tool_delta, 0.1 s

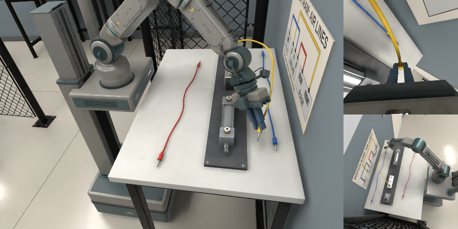R 218 581 594, 28 86 -42, 55 -50 -67, 14. Base. Camera 1542, -7 64 76, 99 11 0

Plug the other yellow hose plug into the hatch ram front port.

R496504484499513515487 B500500500
